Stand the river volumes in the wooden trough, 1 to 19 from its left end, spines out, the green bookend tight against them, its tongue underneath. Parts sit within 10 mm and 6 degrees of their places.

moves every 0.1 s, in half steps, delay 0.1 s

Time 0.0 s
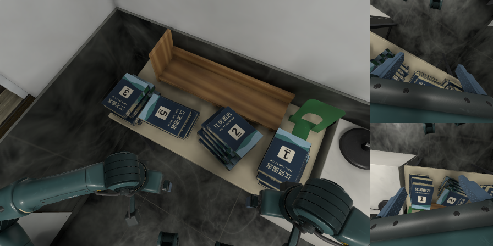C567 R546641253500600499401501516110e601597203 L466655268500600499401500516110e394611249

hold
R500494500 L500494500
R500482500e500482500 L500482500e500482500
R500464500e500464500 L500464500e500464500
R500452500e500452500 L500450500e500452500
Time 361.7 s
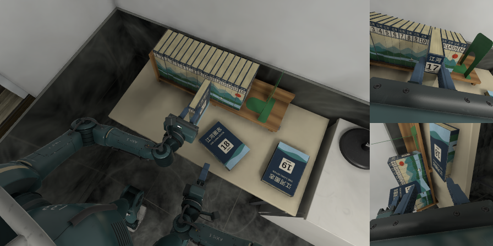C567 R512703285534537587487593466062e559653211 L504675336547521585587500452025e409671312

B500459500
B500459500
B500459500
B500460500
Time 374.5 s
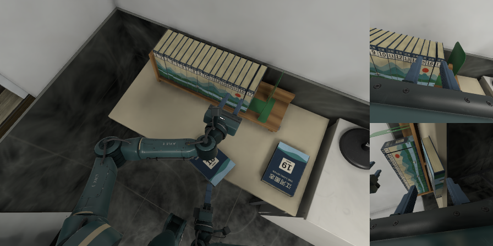C567 R511724272516516597497599485062e569680214 L534666341548520585587500451037e433661293

R506512534506500500500
R509502546
R511500548
R509500548
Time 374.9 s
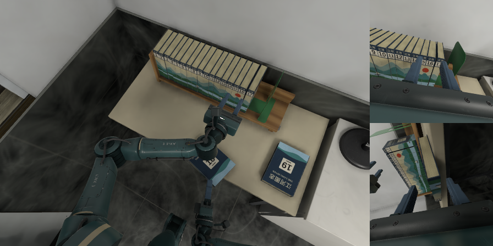C567 R512727279516510598498599490062e566683211 L534666341548520585587500451037e433661293

R507502545
R503500528
hold
R500500500
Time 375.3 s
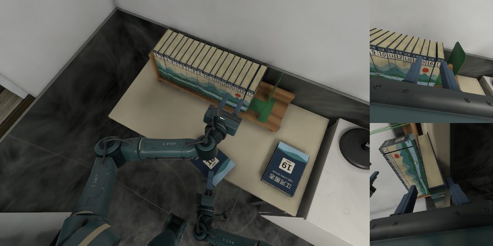C567 R513727287516510598498599490062e565682213 L534666341548520585587500451037e433661293

R502502500500500500460
R502502500500500500460
R500500498500500500460
R499500498500500500460
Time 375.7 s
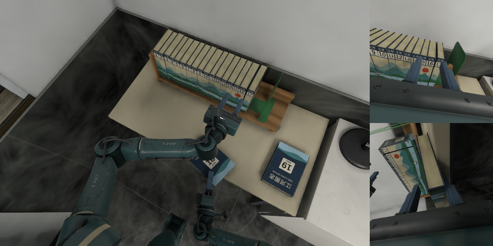C567 R513727287516510598498599490040e565682213 L534666341548520585587500451037e433661293

R500498500500500500460
R500498500
hold
hold
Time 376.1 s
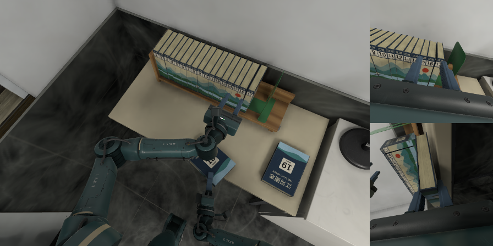C567 R513726287516509598497600491025e565682213 L534666341548520585587500451037e433661293

hold
hold
hold
R505480505
R513456516496500499500e525476515
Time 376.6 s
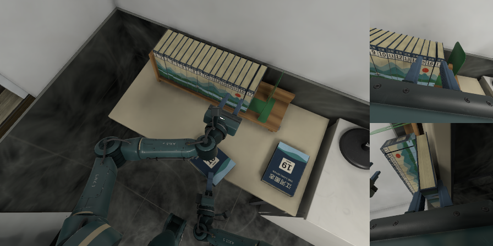C567 R513727287516508598498600492025e565682213 L534666341548520585587500451037e433661293

R534438536507500498500e536464519
R554430549521500499500e537464518
R561422546526500504500e543462511
R551412536523500514500e544462505 L499494496496500499524
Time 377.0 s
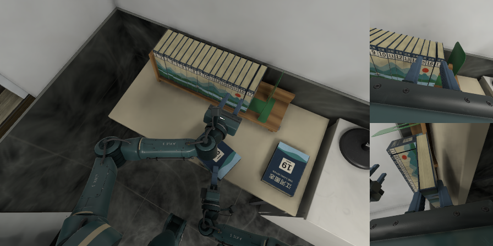C567 R521715294516504599498600496025e574674217 L534666341548520585587500451037e433661293

R539404524520498519500e547460502 L486466474478504490500
R534398519519498523500e546460497 L475434450459508481500e467462516
R535396517520498528500e545462493 L469414434450510479500e465452518
R539400518521498532500e542464490 L470412431446512478500
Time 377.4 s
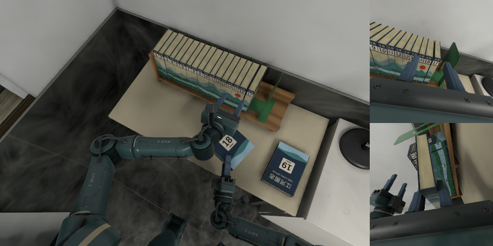C567 R529698299515495599486599507025e582667217 L532659336552529580585487450056e429658295

R544406521522496534500e540468487 L471414429446512478500
R550412523524496537500e535472484 L468414430446512478500
R554418524527496542500e531478483 L472416431448512479500
R558420525528496544500e525482484 L480424439451510481500
